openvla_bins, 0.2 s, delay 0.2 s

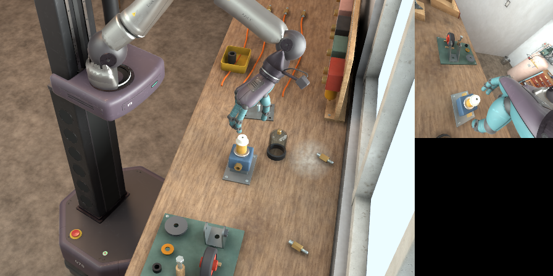R 119 -43 1463, 0 70 71, -88 34 -33, 68, tips 14 5 124, 24 89 125, 7 88 125, -10 40 63, -21 39 57. Base. Camera 1179, 1 -70 -71

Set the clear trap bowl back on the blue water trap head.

151 124 139 127 81 79 183 128 128 128 128 128 128 128 128 128 128 128 128 129 128 129 128 128 128
